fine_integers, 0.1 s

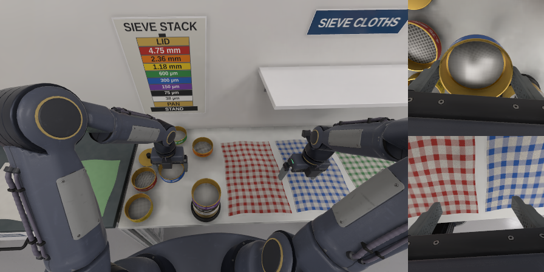R 329 -390 133, 0 0 -100, -8 -100 0, 110. L 427 77 108, 0 0 -100, -9 -100 0, 102. Base. Head -6 50. Camera 49 -10 751, 64 -7 -77, -11 -99 0
32893,-39037,13263,-31379,1312,-24,11000,42734,7719,10775,31359,-1355,51,10231,0,0,0,-1131,8735

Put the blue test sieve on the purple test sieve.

32915,-39038,13263,-31379,1313,-37,11000,42278,7208,15517,31364,-1350,14,9255,-1,0,0,-1131,8735
